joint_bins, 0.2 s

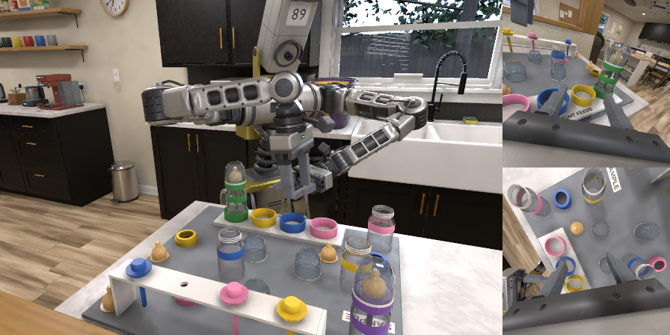R joints 105 47 -91 96 -81 90 18, 486 -204 180, 12 8 -99, 53 -85 -1, 71. L joints 87 25 -121 120 -58 -24 -46, 324 -128 94, 13 -98 -17, -99 -14 0, 68. Torso joints 452. Base. Camera 1025 -578 450, -85 42 -33, 45 90 -2

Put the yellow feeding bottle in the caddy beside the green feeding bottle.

119 108 128 92 121 116 112 166 128 128 128 128 128 128 128 157 128 128 128 128
